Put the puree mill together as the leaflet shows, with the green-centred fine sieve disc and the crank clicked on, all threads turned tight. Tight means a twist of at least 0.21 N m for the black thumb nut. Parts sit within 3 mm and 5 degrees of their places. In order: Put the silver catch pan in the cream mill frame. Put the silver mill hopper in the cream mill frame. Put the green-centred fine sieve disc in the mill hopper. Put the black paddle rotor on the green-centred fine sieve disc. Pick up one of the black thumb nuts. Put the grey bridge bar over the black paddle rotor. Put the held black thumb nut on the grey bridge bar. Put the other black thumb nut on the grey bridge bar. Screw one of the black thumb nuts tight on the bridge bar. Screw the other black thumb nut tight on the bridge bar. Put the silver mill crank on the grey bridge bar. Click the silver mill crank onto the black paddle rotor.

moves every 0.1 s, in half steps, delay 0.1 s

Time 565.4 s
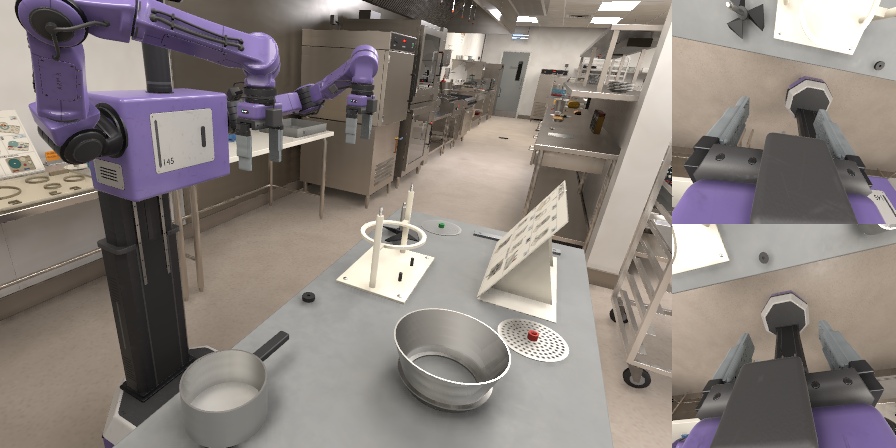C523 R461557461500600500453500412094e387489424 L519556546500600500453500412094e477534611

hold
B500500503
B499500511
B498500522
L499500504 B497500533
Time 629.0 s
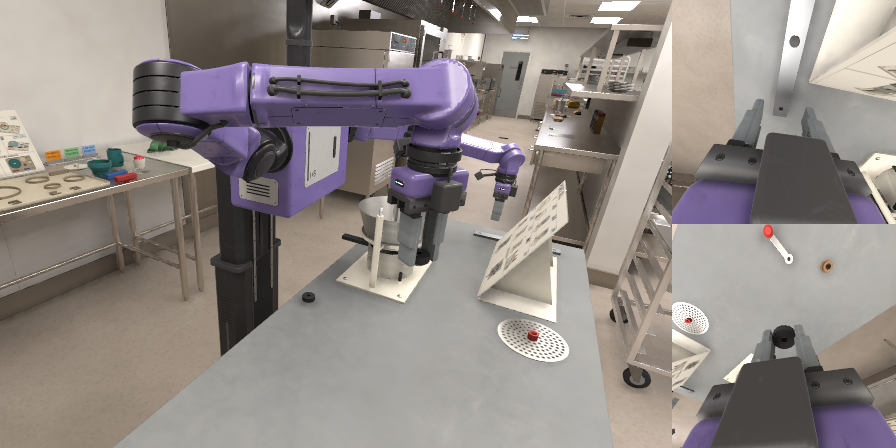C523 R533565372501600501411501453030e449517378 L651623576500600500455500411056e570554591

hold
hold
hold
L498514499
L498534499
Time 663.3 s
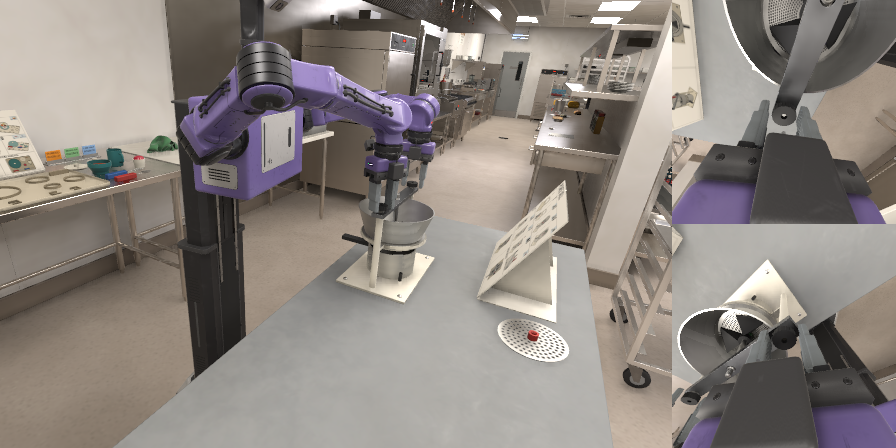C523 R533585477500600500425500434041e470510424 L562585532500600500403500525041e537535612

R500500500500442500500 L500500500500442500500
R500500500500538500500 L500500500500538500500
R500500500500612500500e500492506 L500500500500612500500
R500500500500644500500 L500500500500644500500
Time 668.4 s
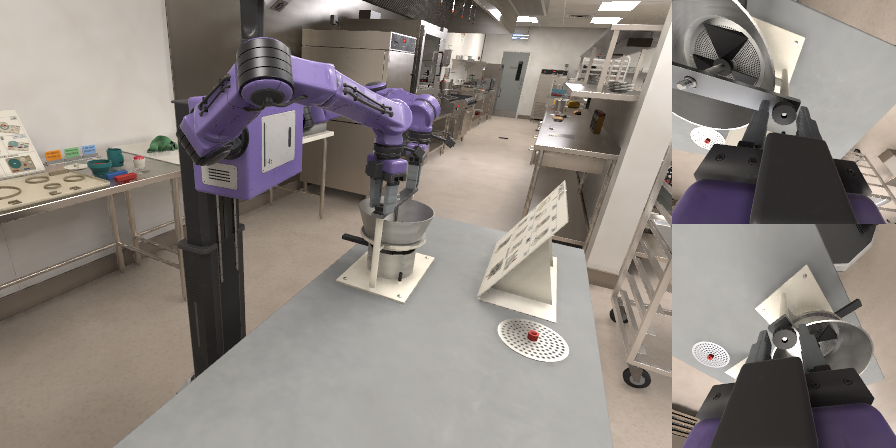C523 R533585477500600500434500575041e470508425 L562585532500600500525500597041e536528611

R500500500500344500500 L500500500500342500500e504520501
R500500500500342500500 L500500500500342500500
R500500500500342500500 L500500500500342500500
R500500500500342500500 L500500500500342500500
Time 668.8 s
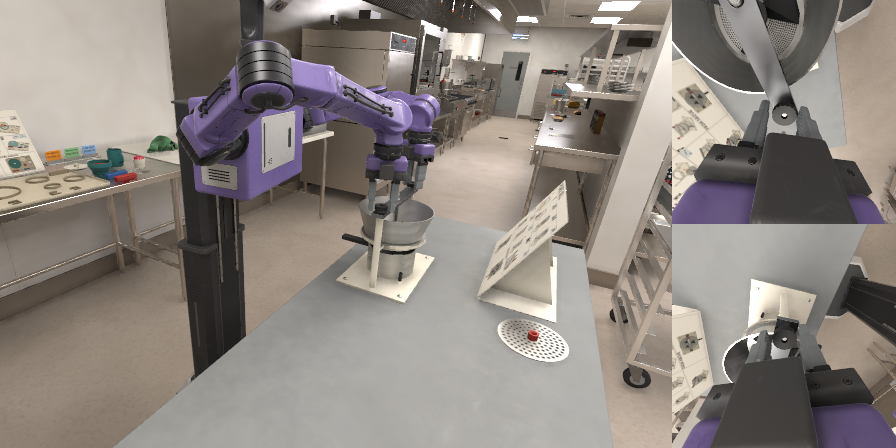C523 R533585477500600500400500496041e470509425 L562585532500600500440500580041e536531612

R500500500500342500500 L498500499500342500500
R500500500500342500500 L498498499500344500500
R500498500500358500484 L498500499500360500486e504522499
R500500500500442500500 L500500500500442500500
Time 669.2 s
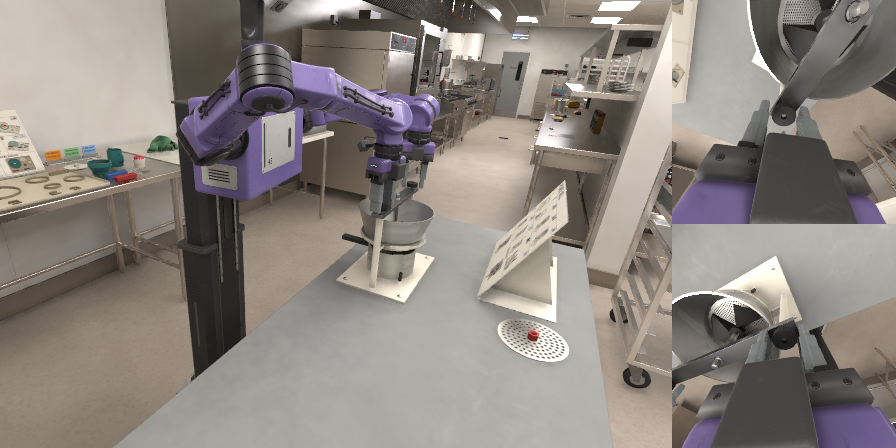C523 R533585477500600500441500419039e471510424 L562585532500600500400500503040e537534612

R500500500500538500500 L502500501500538500500
R500500500500612500500e499492504 L500500500500612500500
R500500500500646500500 L502502501500644500495
R500500500500656500500 L502502501500656500500
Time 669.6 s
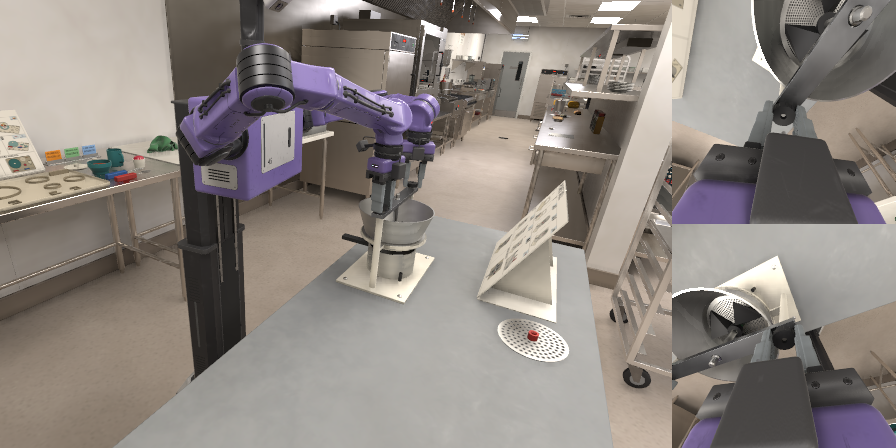C523 R533585477500600500428500431031e471510424 L562585532500600500402500520031e537535612

R499500502500656500500 L502502501500656500500
R499500502500656500500 L502502501500658500500
R499500502500658500500 L502502501500658500500
R499500502500658500500 L502502501500658500500
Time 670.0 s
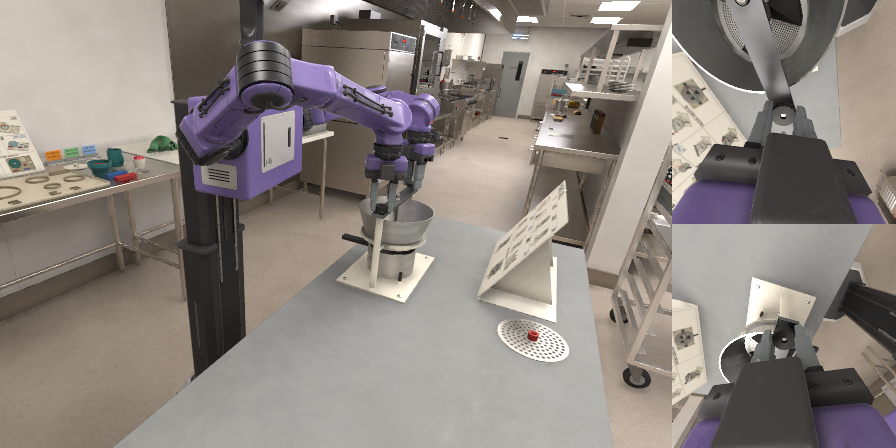C523 R533585476500600500401500512031e471509425 L562585532500600500454500589031e536531612

R502500501500658500500 L503502499501658498500e499490497
R502500501500658500500 L503502499501658498500
R502500501500658500500e497490508 L503502499501658498500
R502500501500658500500 L503502499500658500500
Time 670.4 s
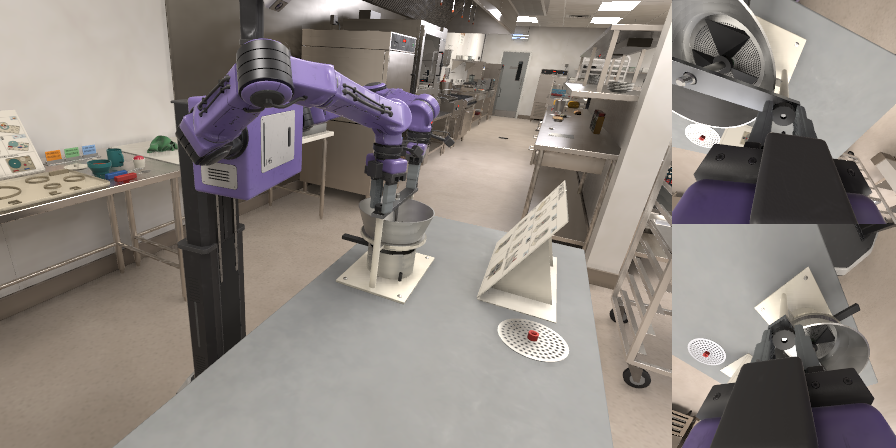C523 R533585477500600500448500586031e470509425 L562585532500600500541500591031e536529612

R502500501500658500500 L503502497500658500500
R502500501500656500500 L503502497500658500500
R502500501501656498500 L501502496500658500500
R503500499501658498500 L501502496500658500500
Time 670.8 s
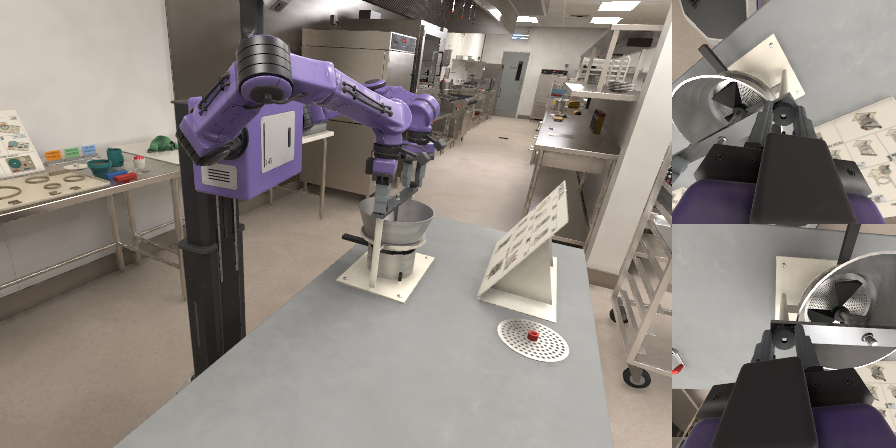C523 R533585477500600500534500594031e470507426 L562585532500600500597500525031e535526611

R503500499500658500500e497486508 L501502496500658500500
R503500499500658500500 L501502496500658500500
R501500498500658500500 L501502498500658500500
R501502498500658500500 L499502497500658500500
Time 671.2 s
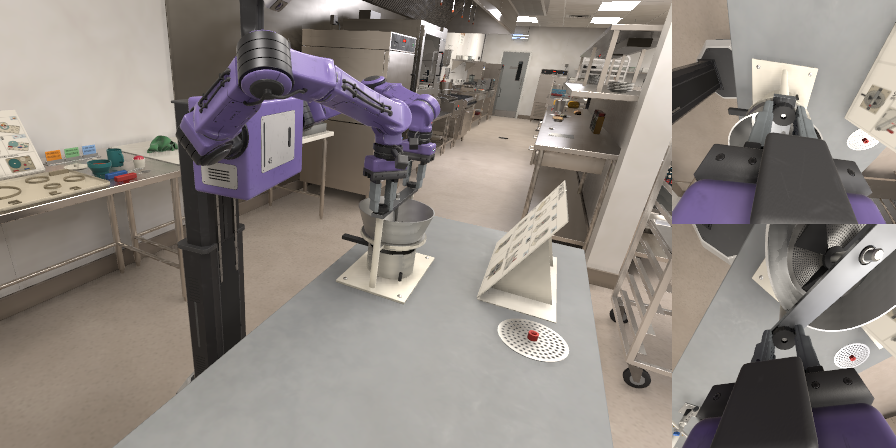C523 R533585477500600500595500532031e470505427 L562585532500600500580500440031e534524611

R501502498501658498500 L499502497500658500500e498496499
R501502498501658498500 L499502497500658500500
R501502498501650498500 L499502497500650500500
R501502498500608500500 L499502497500608500500
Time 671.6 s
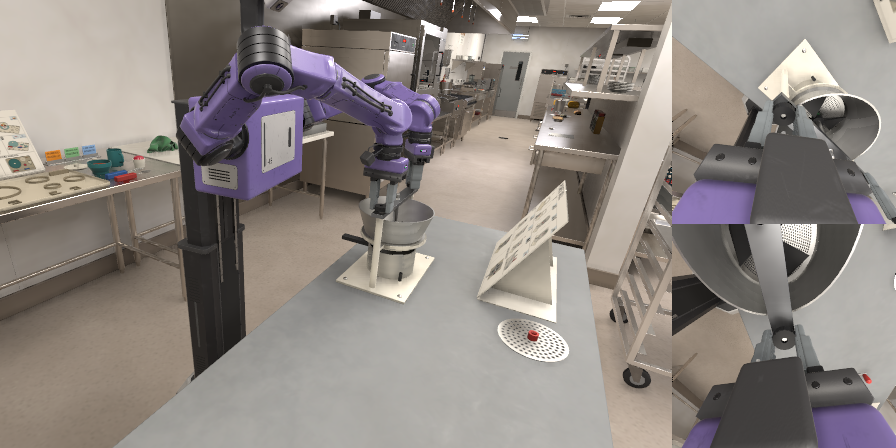C523 R533585477500600500584500445031e470504429 L562585532500600500502500400031e534522610

R501502498500560500500 L499502497500560500500
hold
hold
hold
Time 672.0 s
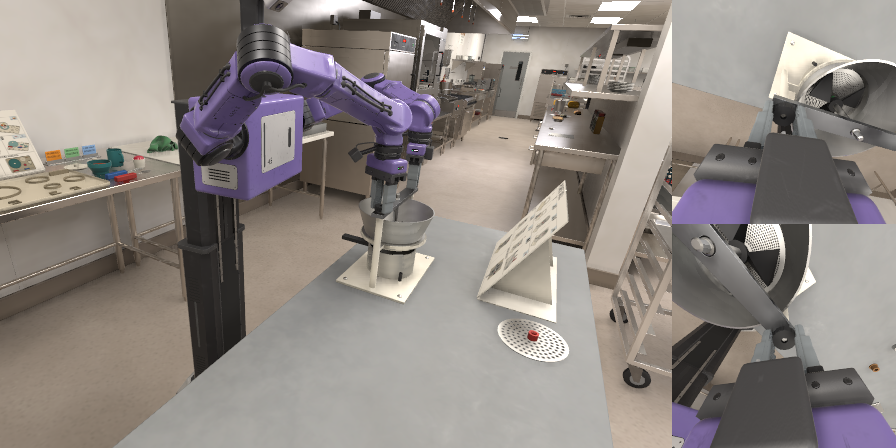C523 R533585477500600500559500419031e469503429 L562585532500600500466500406031e534521610

hold
L501500498
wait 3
R498500499500450500510 L500500500500450500510
R498500499500400500500 L498502499500400500500
R500500500500360500500 L498502499500360500500
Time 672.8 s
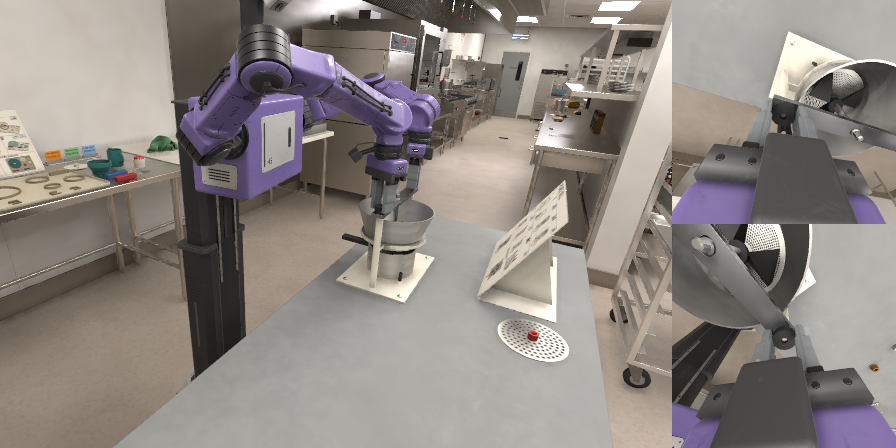C523 R533585477500600500563500422033e469503429 L562585532500600500471500404041e534522610

R500500500500348500500 L500500500500348500500
R500500500501344498500 L500500500500344500500
R500500500500342500500 L500500500498342499500
R500500500500342500500 L500500500498342499500
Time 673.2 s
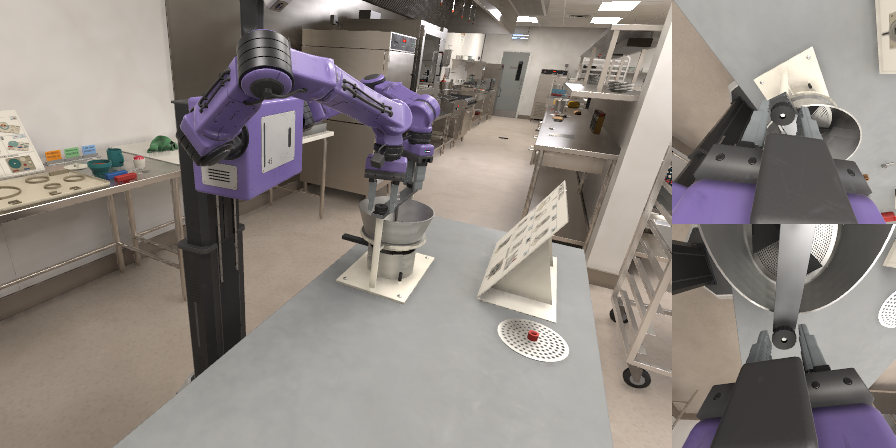C523 R533586477500600500600500492041e470505427 L562586532500600500550500413041e534523610

R500500500500342500500 L500500500500342500500e504518506
R500500500501342498500 L500500500500342500500
R500500500501342498500 L500500500500342500500
R500500500500342500500 L500500500500342500500
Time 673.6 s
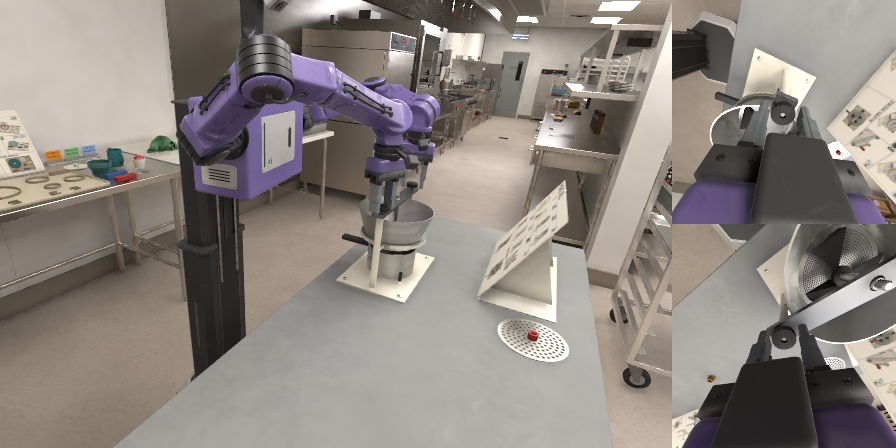C523 R533586477500600500568500573041e470507426 L562586532500600500599500486041e535525611

R500498500498342499500 L500500500500342500500
R500498500500344500500 L500500500500342500500
R500500500500344500500 L500498500500344500500
R500500500500344500500e499502497 L499500502500344500500
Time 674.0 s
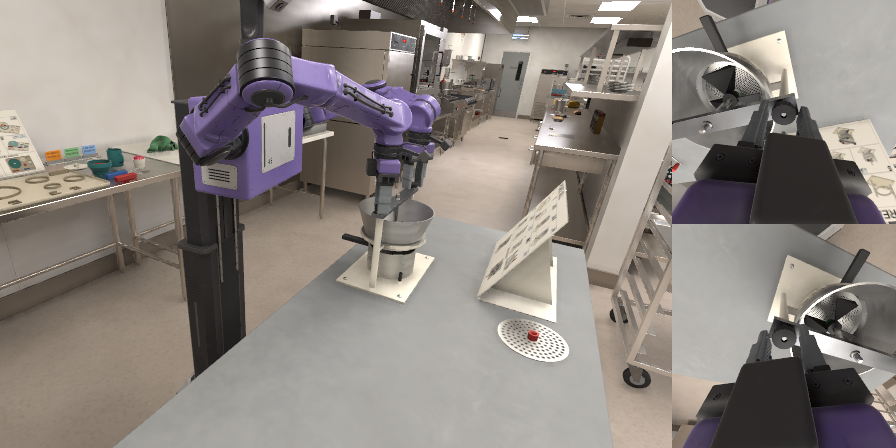C523 R533585477500600500485500599041e470508425 L562586532500600500573500569041e535527611

R500500500500342500500 L498500499500342500500
R500500500500342500500 L500500500500342500500
R498500499500342500500 L500500500500342500500e504518501
R500500500500342500500 L500500500500342500500
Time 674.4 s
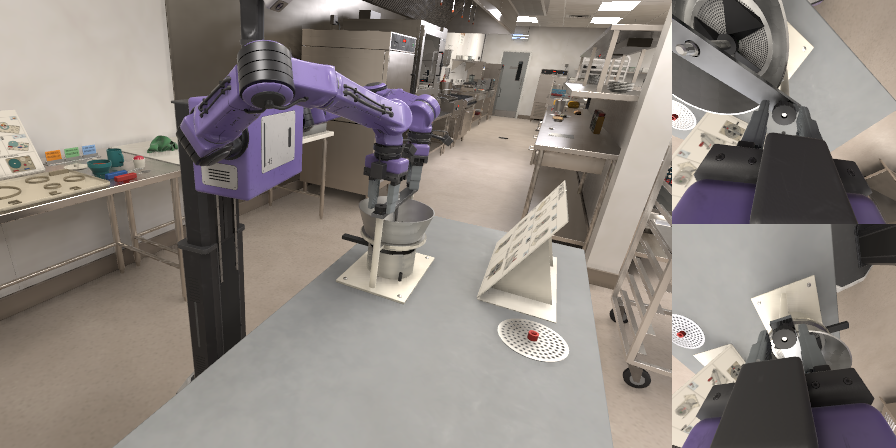C523 R533586477500600500413500550041e471509425 L562586532500600500492500600041e536529611

R500500500500342500500 L500500500500342500500
R500500500500342500500 L498500499500342500500
R500500500500342500500 L500500500500344500500e504520499
R500500500500342500500 L498500499500344500500
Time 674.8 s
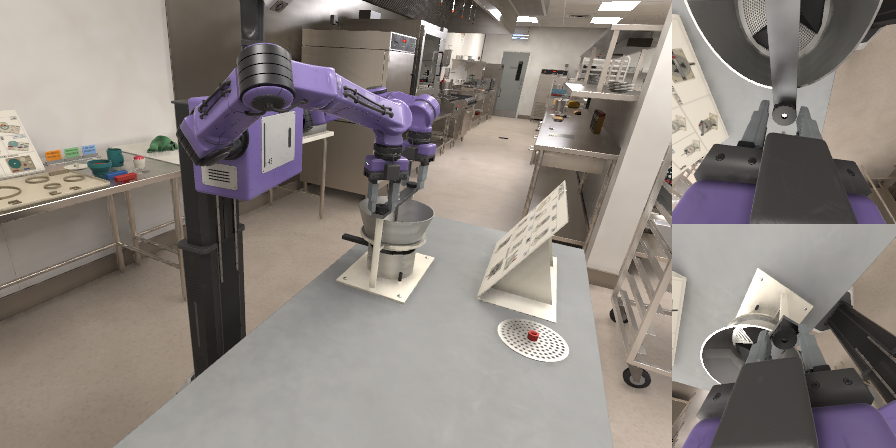C523 R533586477500600500407500463041e471510424 L562586532500600500417500555041e536532612

R500500500500358500484 L500500500500358500484
R500500500500438500500 L500500500500440500500
R500500500500532500500 L502500501500534500500
R500500500500602500500e499492504 L500500500500606500500
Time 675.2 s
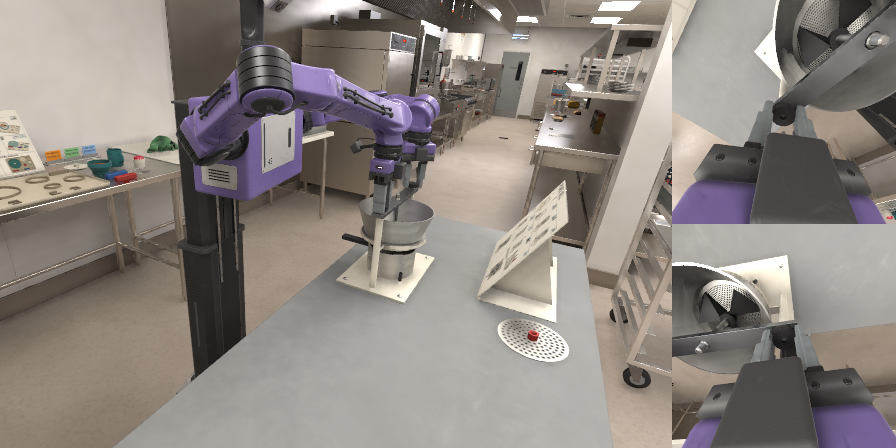C523 R533586477500600500459500409031e471511424 L562586532500600500401500483031e537535612

R500500500500634500500 L500500500500638500500
R500500500500642500500 L502500501500648500500
R500500500500644500500 L502500501500650500500e498488499
R500500500500644500500 L502500501500650500500
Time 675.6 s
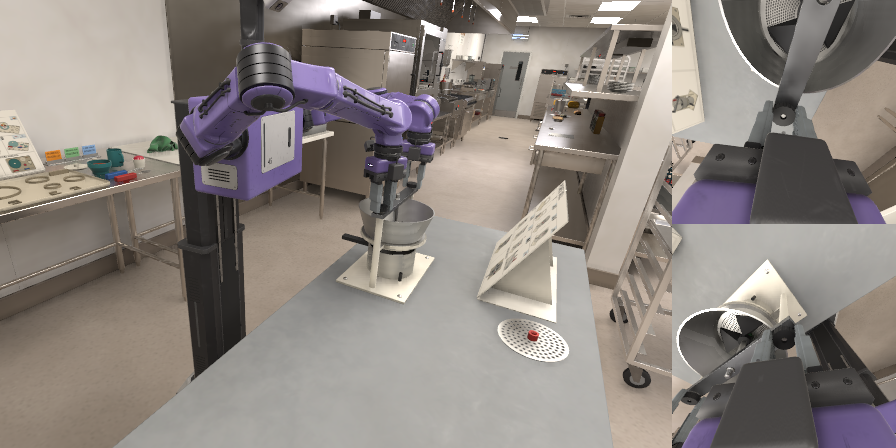C523 R533586477500600500412500452031e471510424 L562586532500600500412500548031e536532612

R500500500500646500500 L502500501500650500500
R500500500500646500500 L502500501500650500500
R500500500500646500500 L503500499501650498500
R500500500500646500500 L503500499501650498500
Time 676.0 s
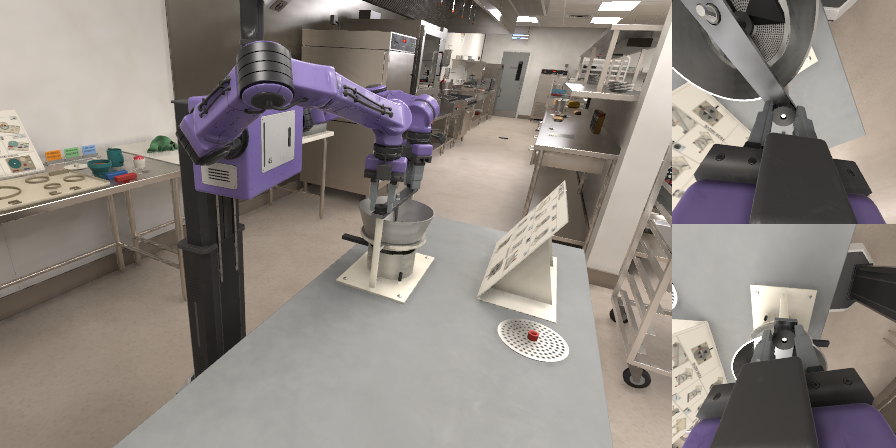C523 R533586477500600500405500532031e471509425 L562586532500600500478500598031e536530612

R500500500500646500500 L503500499501650498500
R500500500500646500500 L503500499501650498500
R502500501500646500500e497490508 L503500499501650498500
R502500501501646498500 L503500499500650500500
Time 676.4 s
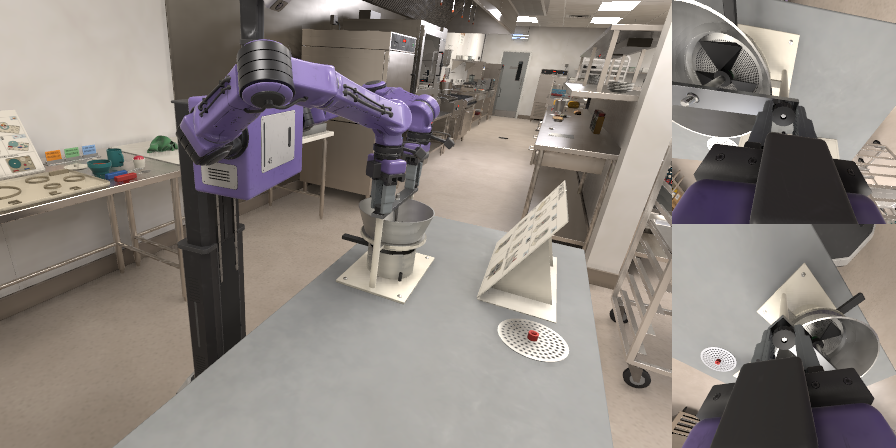C523 R533586477500600500460500592031e471509425 L562586532500600500559500581031e535527611

R502500501501646498500 L503500497500650500500
R502500501501644498500 L501500496500652500500
R500500500500644500500 L501500496500652500500e499494497
R500500500502644501500 L501500496500652500500
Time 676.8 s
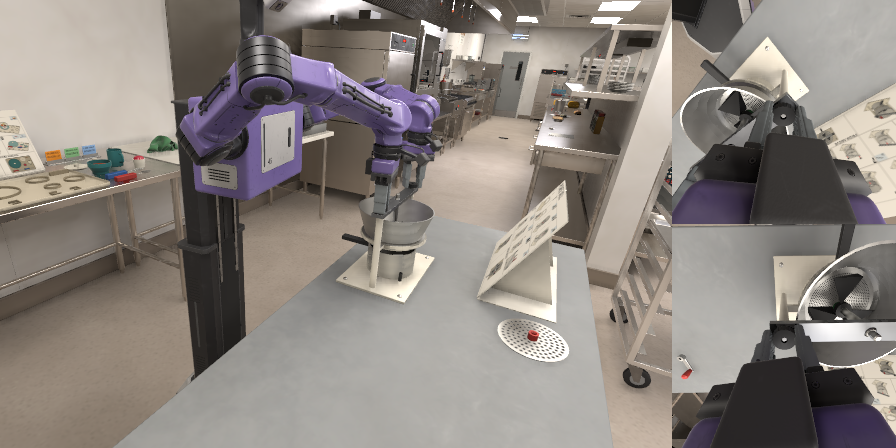C523 R533586477500600500541500591031e470507426 L562586532500600500600500508031e535525611

R500500500500646500500 L501500496498650499500
R500500500501646498500 L501500498498650499500
R500500500501646498500 L499500497500650500500
R500500500501646498500e497488508 L499500497500650500500
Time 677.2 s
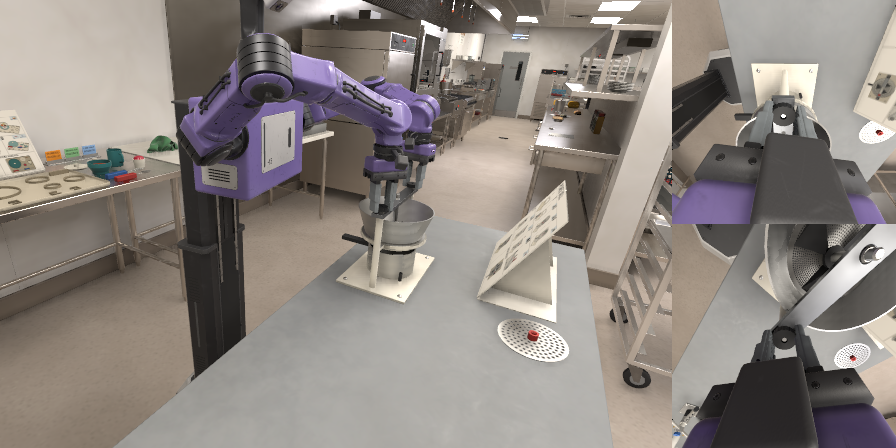C523 R533586477500600500595500532031e470506427 L562586532500600500571500430031e534524611

R500500500501638498500 L499500497500642500500
R500500500501600498500 L499500497500604500500
hold
R500500500500522500500 L501500498500524500500
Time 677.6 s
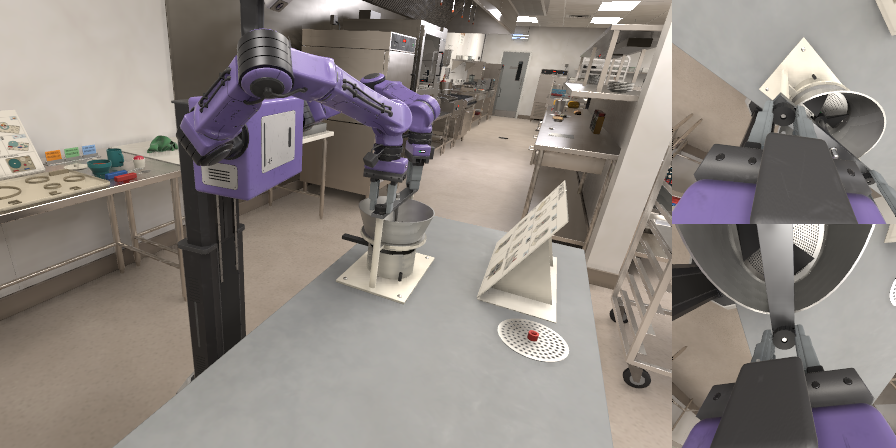C523 R533586477500600500591500458031e470505428 L562586532500600500501500400031e534522610

hold
L501500498
hold
R500500500500504500517 L501500498498502499517
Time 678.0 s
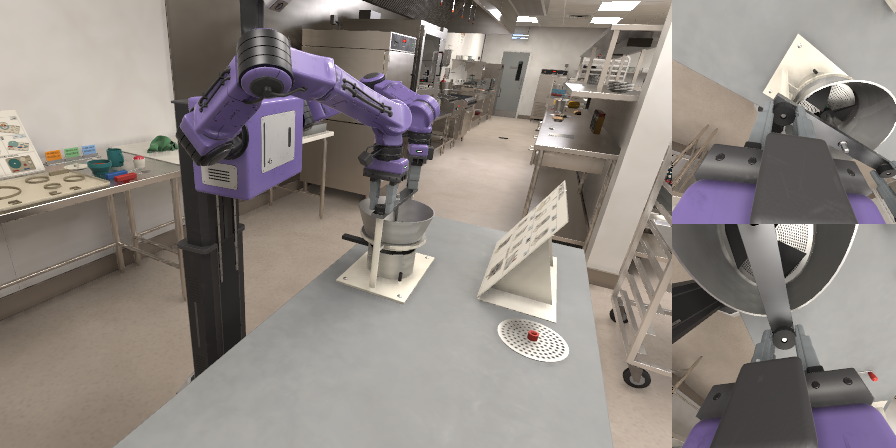C523 R533586477500600500587500451031e470505428 L562586532500600500491500400031e534521610

hold
L500500500500500500500
hold
R500494500 L499492502
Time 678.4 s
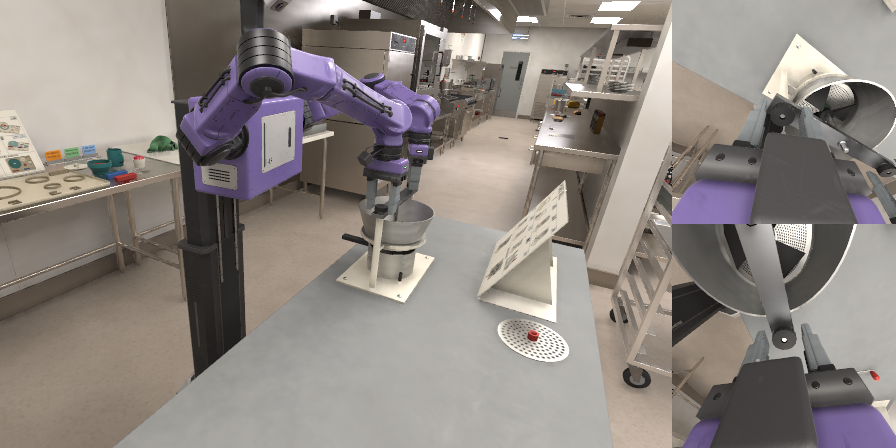C523 R533586477500600500586500449048e470505428 L562586532500600500490500400048e534522610

R500482500 L499480502
R500466500 L504464514500496500512
R500452500 L507450534500492500500
R498446499500500500507 L516444565500486500500
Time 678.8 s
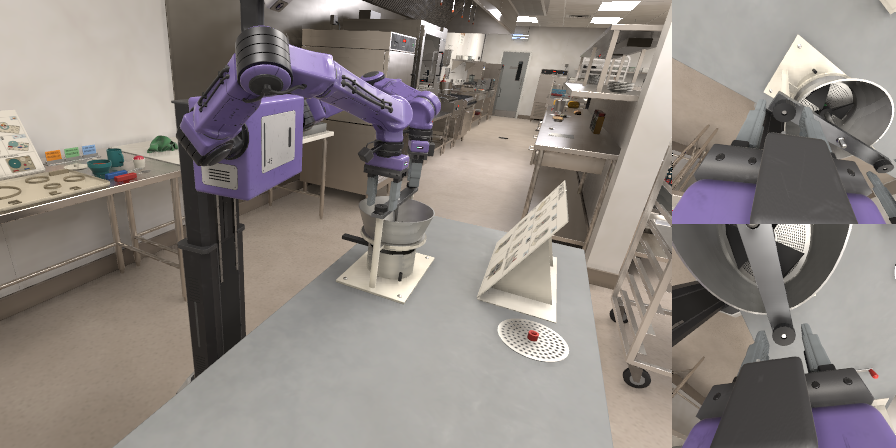C523 R533583477500600500586500449048e469504428 L563582533500600500492500400060e533520610

R497450501 L524446597500480500500
R499464502 L532452623500474500500
R499480502 L538460640500470500500
L540464647500468500500
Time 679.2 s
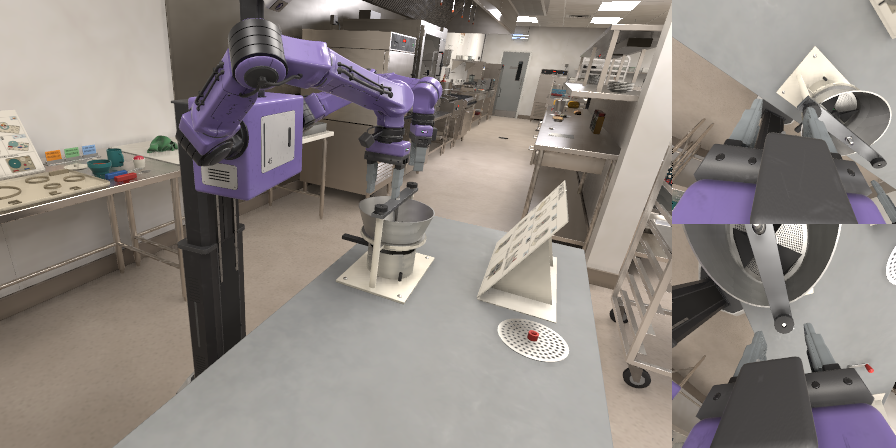C523 R533575477500600500586500449055e467501429 L567574548500600500503500400060e528519621

L542468650502466501500
L538470646502468501500e454530567
L535472637502470501500e458528555
L529478613502474501500
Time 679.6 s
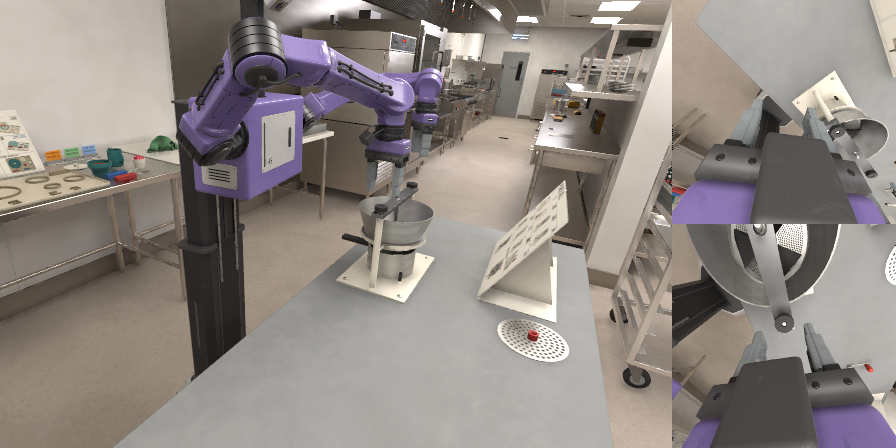C523 R533575477500600500586500449055e466501429 L573568572500600499521499402060e519522634

L522484584502480501500
L513490553
R501500498 L507494528502494501500
hold
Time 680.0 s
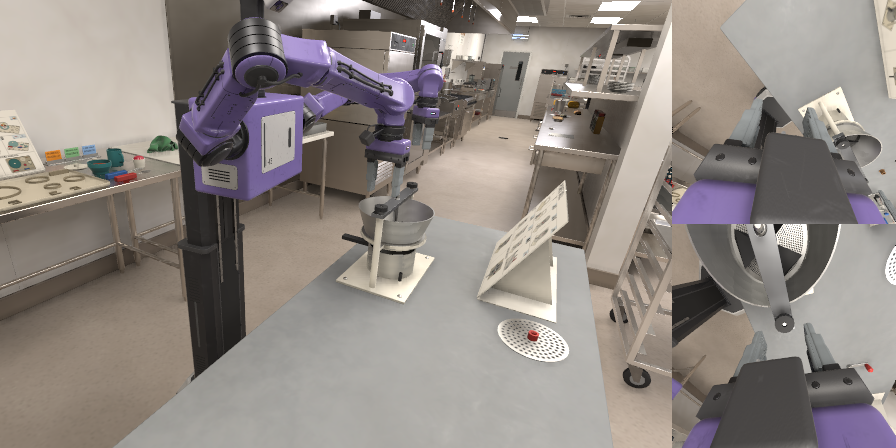C523 R533574477500600500586500449055e466501429 L577566586500600499531499405060e514525640

hold
hold
hold
B501500505
B505500518
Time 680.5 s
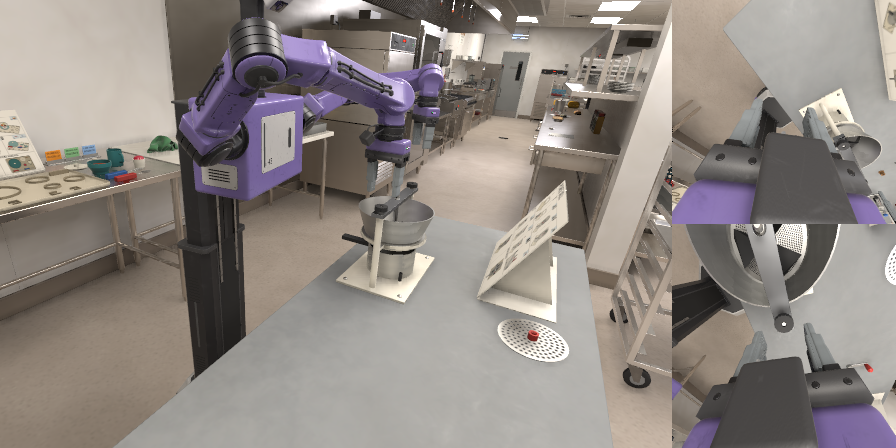C523 R533575477500600500586500449055e466501429 L577565587500600500532500405060e514525640

B510500536
R503500503 L503502503 B514501552
L504504506 B516501560
R504500506500498500500 B517501560
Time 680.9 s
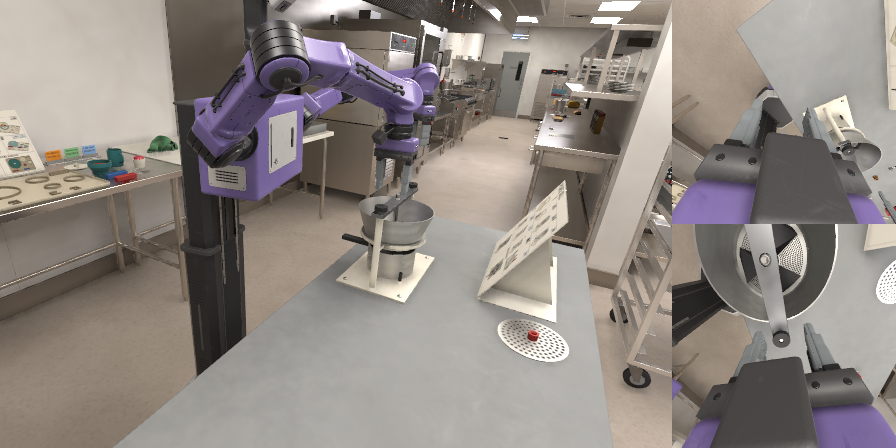C523 R541574485500600500591500457055e480501431 L575565599500600500541500409060e507525646

B515501553
B511500540
B506500521
R496498494
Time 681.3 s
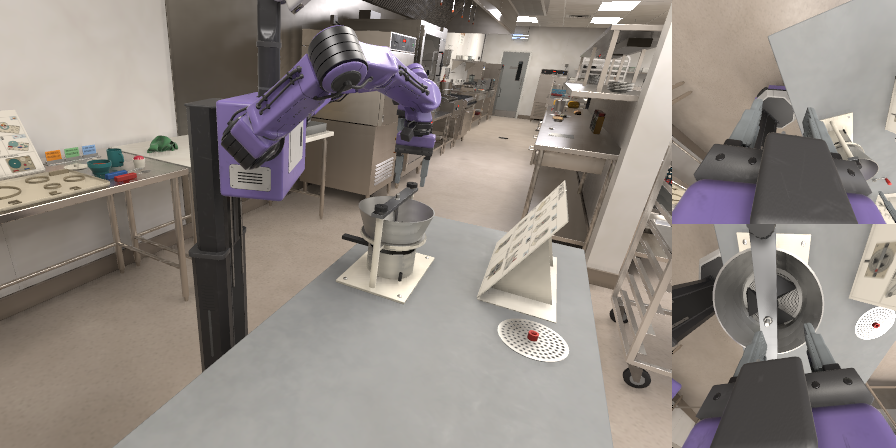C523 R554575502500600500596500473055e501501439 L569566620500600499555500416060e494525655

R496500494500502500500 L499498496
hold
L501500498
R502500501500500500500
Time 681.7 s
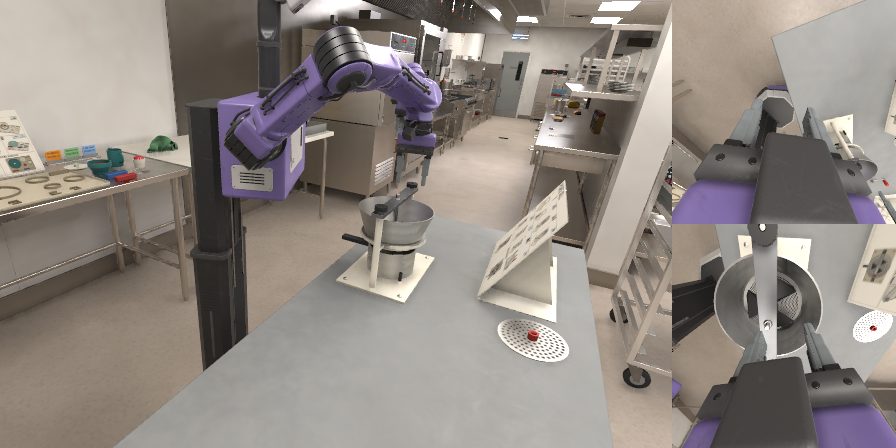C523 R554574502500600500596500473055e503501439 L569565620500600500555500417060e494525655

hold
hold
hold
R499502485500506500500
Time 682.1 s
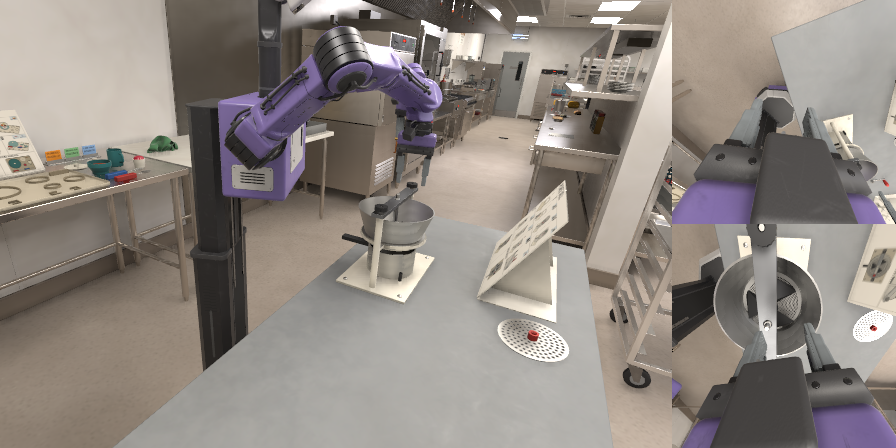C523 R555575503500600500596500473055e503501439 L569565620500600500555500417060e494525655

R500504468500512500500
R503510436500522500500
R506516403500532500500
R509526374500542500500
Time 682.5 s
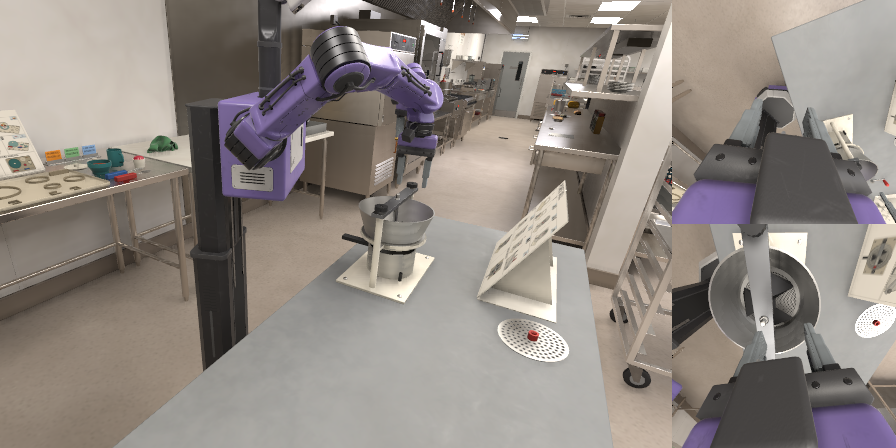C523 R555575498500600500595500468055e501501436 L569565621500600500555500417060e494525655

R512534356500548500500
R510542349500550500500
R505546345500550500500
R496548344497550501500
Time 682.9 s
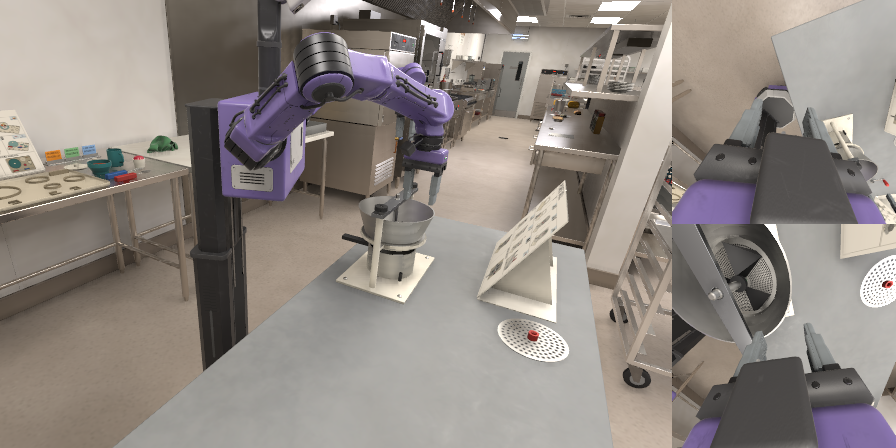C523 R557580476500600501584500445055e494506424 L569565620500600500555500417060e494525655

R486546345497550501500
R475548345497550501500
R468548347498552499500
R458550350498552499500
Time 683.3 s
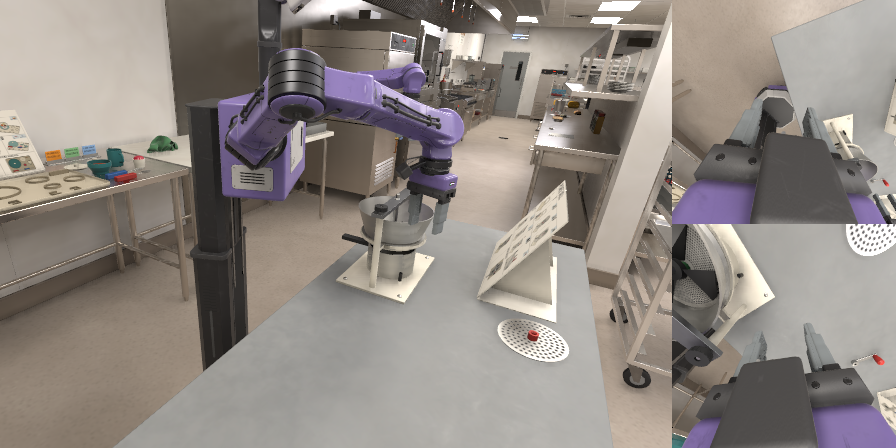C523 R555588451500600501565500424055e483512412 L569565620500600500555500417060e494525655

R453550353498552499500
R453550353499552502500
R458552352499552502500e425598455
R465552350499552502500e433618462
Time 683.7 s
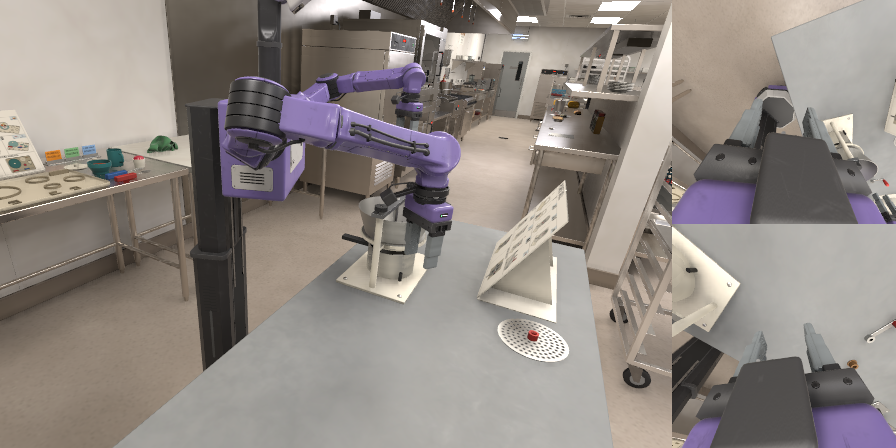C523 R548596426501600501540500408055e469523402 L569565620500600500555500417060e494525655

R470554348497554501500e444618472
R476552344497554501500e458588486
R476552342497554503500e479552493
R478550342497554501500e494520500
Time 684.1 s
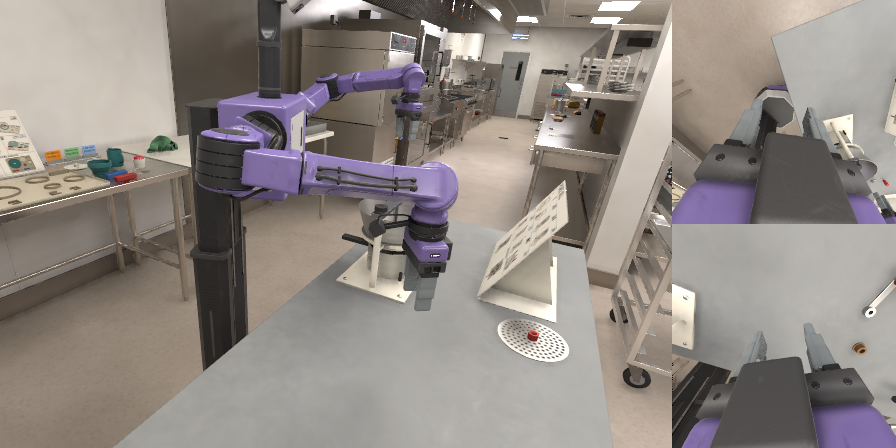C523 R544604402501600501511501401055e460541397 L569565620500600500555500417060e494525655

R480550343497554501500e511498499
R480550343497554501500e528478503
R480548343497552501500
R483544352497550501500
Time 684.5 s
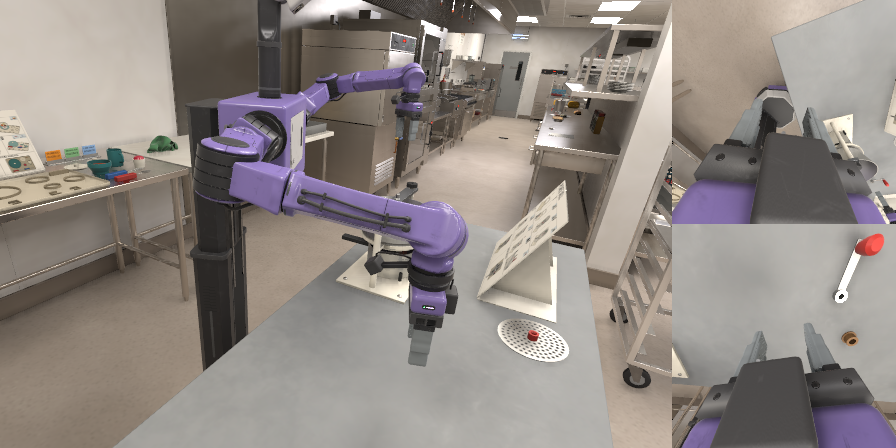C523 R540613377500600501480501402055e460543397 L569565620500600500555500417060e494525655

R487538366496544499500
R492530396496534499500
R496520427496524499500
R500510458
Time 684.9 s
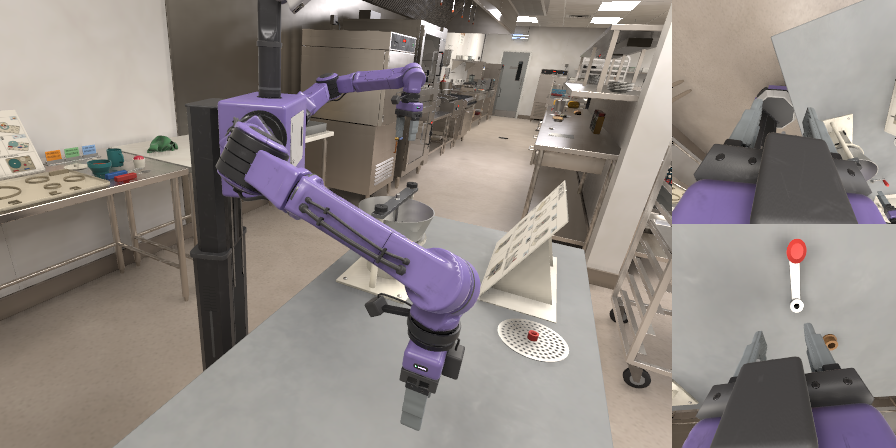C523 R537620354499600501456501410055e471539399 L569565620500600500555500417060e494525655

hold
hold
hold
hold
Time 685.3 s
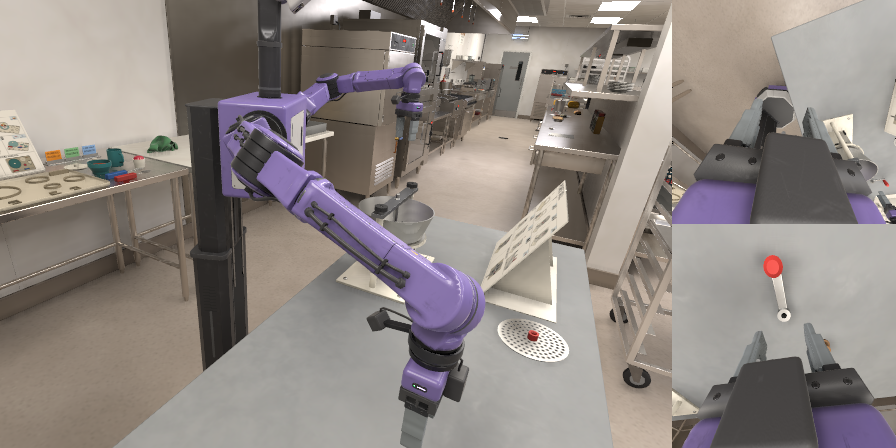C523 R537621349500600500451500413055e475540400 L569565620500600500555500417060e494525655

R500518500500502500500
R498538499
R498564499
R498582499
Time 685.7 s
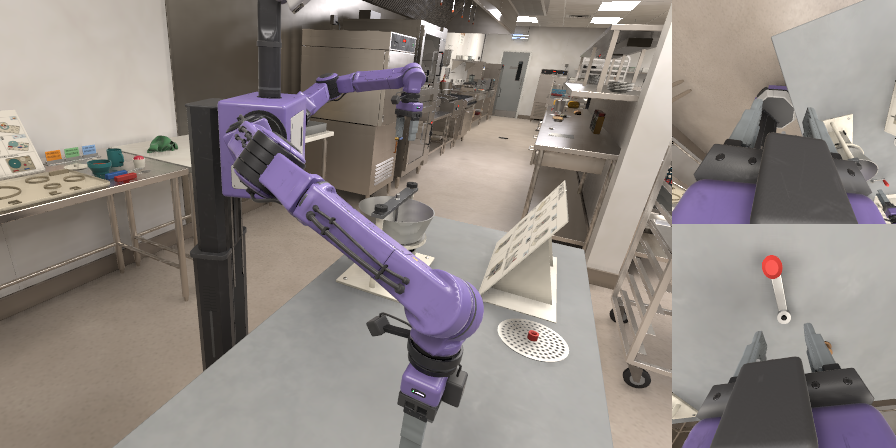C523 R537625349500600500450500413055e476541400 L569565620500600500555500417060e494525655

R500588500499500497500
R500582500
R498562499
R500542500
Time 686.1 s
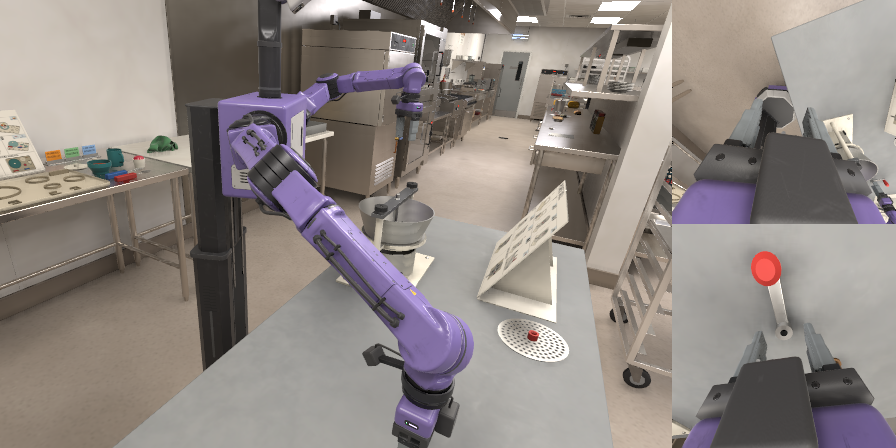C523 R537639349500600500450500413055e481547401 L569565620500600500555500417060e494525655

hold
hold
hold
R500500500500500500460
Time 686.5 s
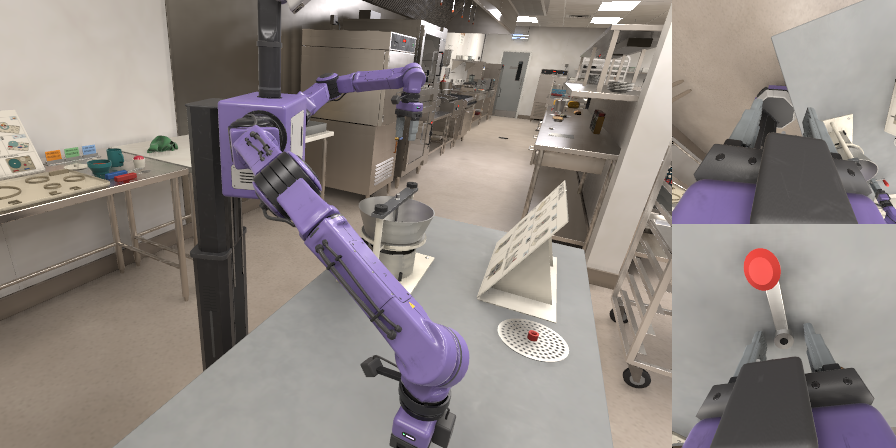C523 R537642349501600500450500413055e483550402 L569565620500600500555500417060e494525655

R498500499500500500460
R500500500500500500460
R500500500500500500474
hold
